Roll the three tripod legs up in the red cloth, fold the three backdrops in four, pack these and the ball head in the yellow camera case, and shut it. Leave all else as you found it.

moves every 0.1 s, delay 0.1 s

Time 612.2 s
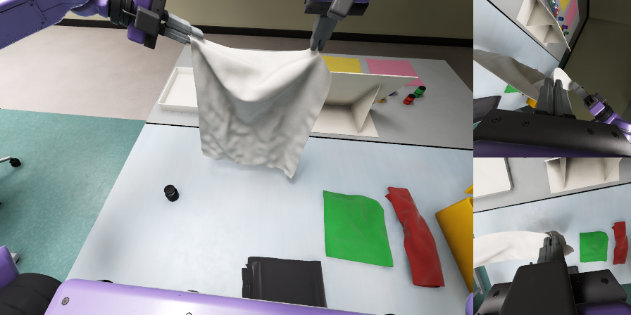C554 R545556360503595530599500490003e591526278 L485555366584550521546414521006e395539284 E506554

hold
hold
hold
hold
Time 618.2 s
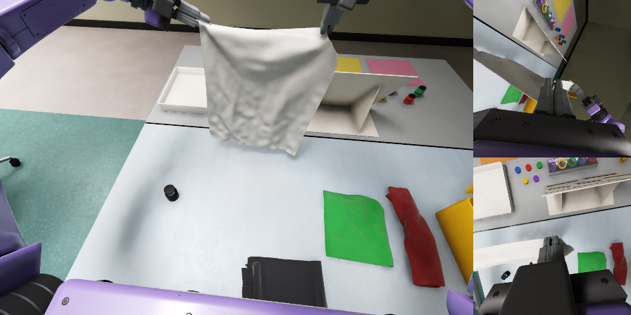C554 R556558383504592539599500490003e585533287 L486557390583550523546414521006e411541299 E506554

R502508517504500499500 L502509516501499500500
R502510514 L502511514
R501515512502500500500 L501515511
R501520510 L501520510500499500500
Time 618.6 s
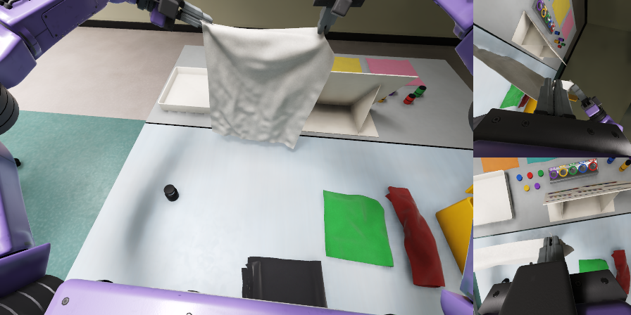C554 R557560388505590543599499490003e582535290 L487560395583550524546414521006e416544303 E506554

R501524507 L500523507
R501526503500500500500 L500526504
R501527494498500500500 L499527495
R499527484497500500500e521503495 L498527485500501501500
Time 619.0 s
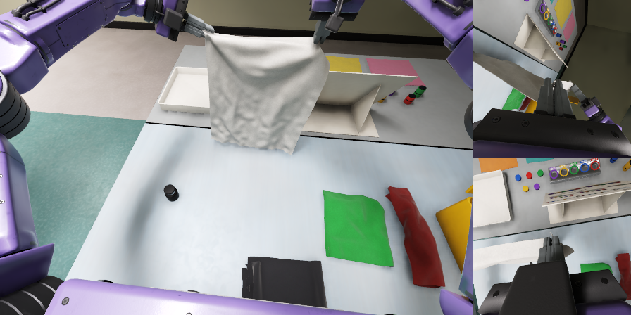C554 R557568391505590543599500490003e583538290 L488568398583550524546414522006e417547304 E506554

R497526474496500500500e527500491 L497527474
R497526467495500500500e529499488 L496527467
R497525464494500501500e527498487 L496526464499502501500
R497525465494500501500 L496525464
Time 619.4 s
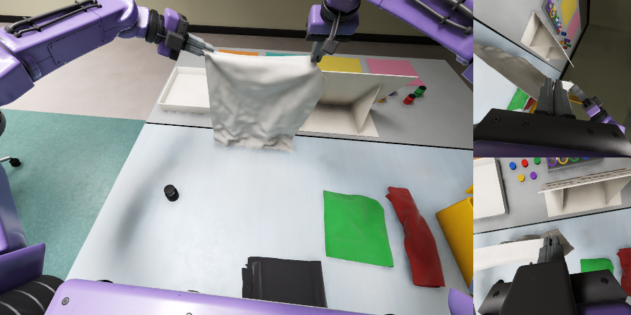C554 R556577383505592539599499490003e591538288 L487577390583551524547414521006e409548301 E506554

R497524466493500501500 L496523465498503502500
R497523467493501501500 L496522466
R497522466492501501500 L496522466499503502500
R497521465492500501500e515500491 L496521465499503501500
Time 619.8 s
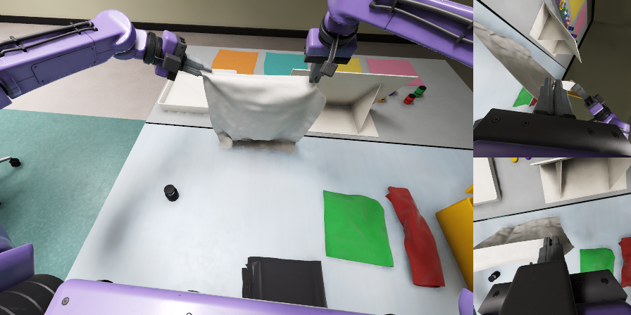C554 R555585372504594533599500490003e598537284 L485585379582552521548415522006e400548295 E506554

R497520464492500500500e515501491 L496521465499503502500
R497520464492500500500 L496520465498503502500
R497520464492500500500 L496520465
R497520464492500501500 L496519464498502501500
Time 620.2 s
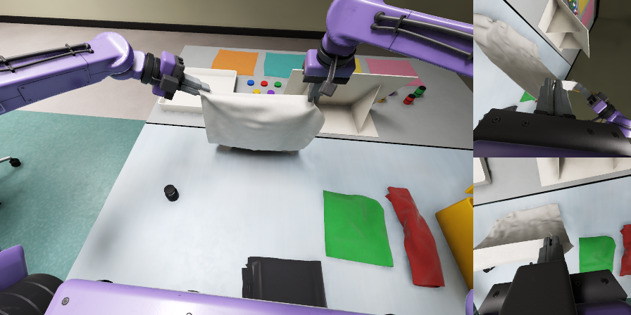C554 R554592361503597525599499489003e603538281 L484592368582554518550416521006e393549289 E506554

R496519464493500501500 L496519464498502501500
R497519464493500501500e512502491 L496519464499503502500
R497519464493500501500e511503492 L496520464498503502500
R497519464492500500500e511504493 L496519464
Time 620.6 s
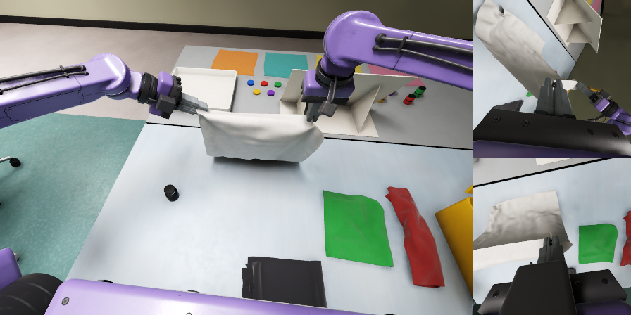C554 R553598349502598518599500490003e607537278 L483598356582555516552417521006e388551284 E506554

R497519464492500500500 L496520464498502501500
R497519464492500500500 L496520464499503502500
R497520464492500501500 L496520464499504502500
R497521465492500501500 L496520465499506502500
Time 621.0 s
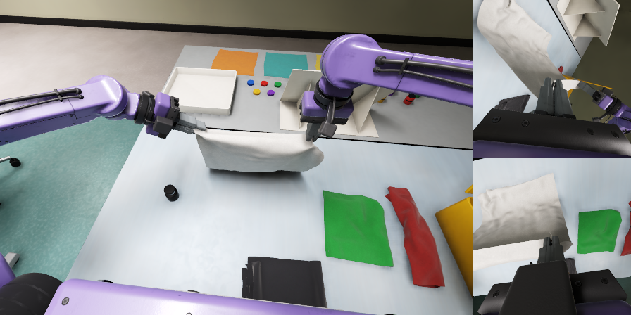C554 R551605337502600510599499490003e610538275 L482605344581557513554418521006e383554277 E506554

R497521465492501501500e507505496 L496521465499507502500
R497521465491500500500e507506497 L496521465499508502500
R497521465491500500500 L496521464499508502500
R497521464491500501500 L496521464499508502500
